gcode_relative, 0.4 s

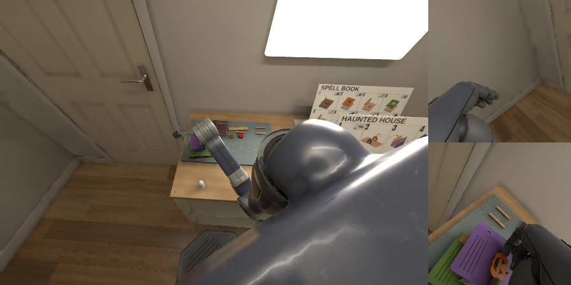R 451 -297 71, 0 -1 -100, 80 -60 1, 21, tips 17 22 106, 17 71 108, 6 44 66, -10 42 59, -22 40 53. L 310 393 299, 35 -11 -93, -84 -48 -25, 96, tips 15 12 123, 21 -106 124, 4 -106 125, -13 -107 122, -28 -104 102. Base. Head -41 52. Camera 89 -49 627, 46 -41 -79, -66 -75 0

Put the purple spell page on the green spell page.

T1 G91 G1 X-2.6 Y16.1 Z-0.4 A0.3 B0.4 C0.0 S17.7
